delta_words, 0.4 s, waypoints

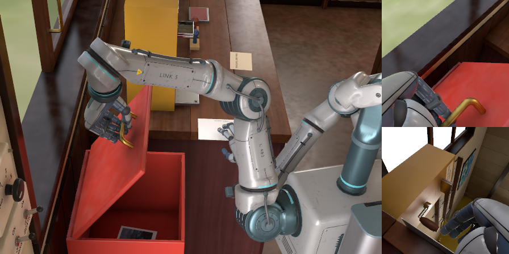R 151 1042 1236, -38 39 84, -17 -92 35, 56, tips 15 13 122, 21 80 123, 4 87 123, -12 82 120, -28 84 106. L -111 739 910, 55 82 14, 82 -50 -28, 0, tips 17 -37 119, 22 -51 120, 5 -43 121, -12 -48 120, -27 -50 106. Camera 1038, 3 63 78, 100 -5 0

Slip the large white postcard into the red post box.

R right 1 up 1 away 4 tipaway 2 tipleft 1 close 24t501513498i499494500m500493499r500500500l500499500 L right 2 up 4 tipaway 0t501467479i496528484m501510494r500499500l500499500
